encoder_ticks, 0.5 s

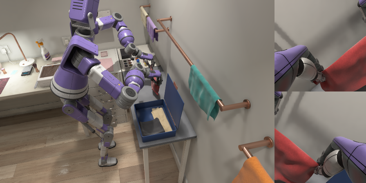R joints 74 42 -81 120 7 -71 76, 496 -70 890, 26 4 -97, 95 16 26, 0, tips 15 37 125, 21 50 125, 4 48 126, -12 47 122. L joints 105 50 -118 123 7 -61 100, 493 130 890, 26 -4 -97, -95 14 -26, 0, tips 14 -40 126, 22 -52 126, 4 -51 127, -12 -47 121. Torso joints 459. Base. Camera 232 -1134 1757, 8 75 -65, 99 -16 -6
2891,2531,1127,3414,2127,1245,2909,0,15,37,125,21,50,125,4,48,126,-12,47,122,3247,2612,700,3444,2124,1357,3189,0,14,-40,126,22,-52,126,4,-51,127,-12,-47,121,459,0,0,2048

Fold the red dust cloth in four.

2829,2523,1112,3365,2027,1300,2948,0,16,50,122,21,42,123,4,44,124,-12,47,122,3166,2593,697,3395,2017,1360,3246,0,16,-56,122,20,-42,122,4,-46,124,-12,-48,121,459,0,0,2048
